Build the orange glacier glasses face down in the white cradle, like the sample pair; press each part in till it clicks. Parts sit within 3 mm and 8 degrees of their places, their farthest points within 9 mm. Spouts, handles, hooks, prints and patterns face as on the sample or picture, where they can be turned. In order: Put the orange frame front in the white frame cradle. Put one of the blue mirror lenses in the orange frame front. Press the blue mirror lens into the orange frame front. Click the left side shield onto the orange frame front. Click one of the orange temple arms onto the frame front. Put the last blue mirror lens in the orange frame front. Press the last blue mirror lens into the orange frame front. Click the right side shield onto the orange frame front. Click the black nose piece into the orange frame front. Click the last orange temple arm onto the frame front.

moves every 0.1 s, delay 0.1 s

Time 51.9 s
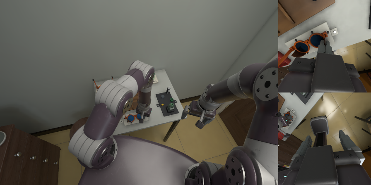C557 R566653315500600501595500470094e559536280 L507721347500600500592500462006e501595339

L499510499
hold
hold
L499505499
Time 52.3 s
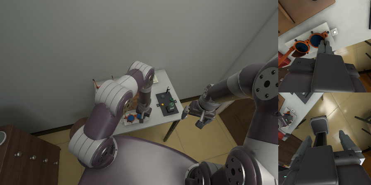C557 R567653316500600501595500470094e559536281 L507721348500600501592500462006e501595339

L499501499500500500510
L499500499
hold
hold
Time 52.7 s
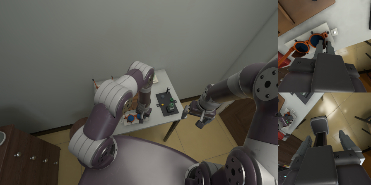C557 R566653315500600500595500470094e559536279 L507721347500600501592500462016e501595337

hold
hold
hold
hold
hold
